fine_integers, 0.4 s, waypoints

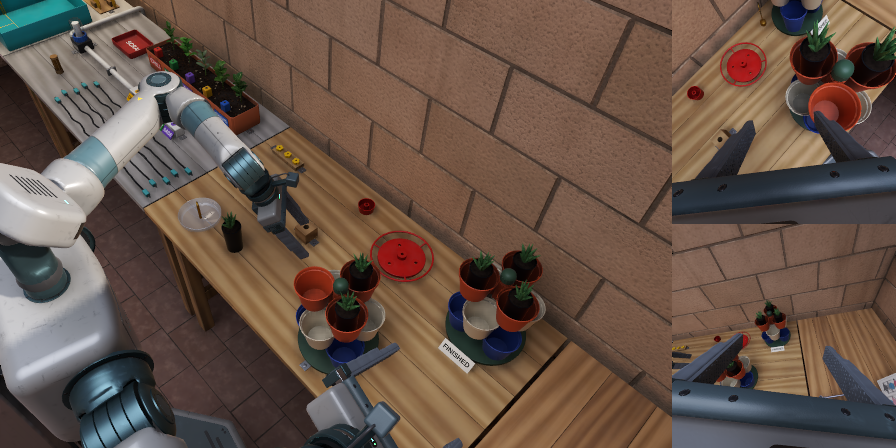R 409 -472 659, 80 18 -57, 2 -96 -29, 128. L 567 97 294, 39 -24 -89, -52 -85 0, 94. Base. Camera 152 -647 1340, 37 53 -76, 84 -55 2
40906,-47222,65939,-25595,1696,-12941,12800,56702,9715,29387,28288,-7983,6867,9406,0,0,0

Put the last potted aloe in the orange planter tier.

40902,-47219,65954,-25606,1705,-12953,12800,53855,19957,26387,28460,-7800,6738,9309,-9,4,-3
